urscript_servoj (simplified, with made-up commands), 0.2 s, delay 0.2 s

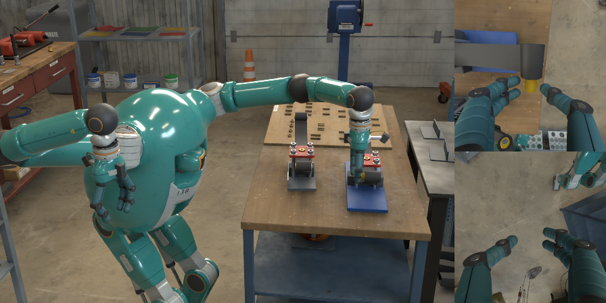R joints 115 136 -63 122 121 -108 -71, 267 -460 233, 0 0 -100, 0 100 0, 40, tips 0 -29 145, 12 28 146, -12 28 146. L joints 123 44 -76 54 -83 99 -30, 649 144 155, 1 1 -100, 38 -93 -1, 31, tips 0 25 145, 12 -24 146, -12 -24 147. Torso joints 385. Base. Camera 1116 -1247 886, -50 76 -41, 84 54 -4
right: servoj([2.0052, 2.3686, -1.1068, 2.1345, 2.1087, -1.8772, -1.2317])
right: rq_move(174)
right: set_thumb([0.000, -0.029, 0.145])
right: set_index([0.012, 0.028, 0.146])
right: set_middle([-0.012, 0.028, 0.146])
left: servoj([2.1471, 0.7636, -1.3227, 0.9343, -1.4493, 1.7298, -0.5313])
left: rq_move(192)
left: set_thumb([0.000, 0.025, 0.145])
left: set_index([0.012, -0.024, 0.146])
left: set_middle([-0.012, -0.024, 0.147])
set_torso([0.385])
set_base([0.000, 0.000, 0.0000])

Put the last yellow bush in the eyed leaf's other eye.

right: rq_move(173)
right: set_middle([-0.012, 0.027, 0.146])
left: servoj([2.1267, 0.8534, -1.3050, 1.1112, -1.4301, 1.7231, -0.4500])
left: set_index([0.012, -0.024, 0.147])
left: set_middle([-0.012, -0.023, 0.147])
set_base([0.000, 0.000, 0.0002])
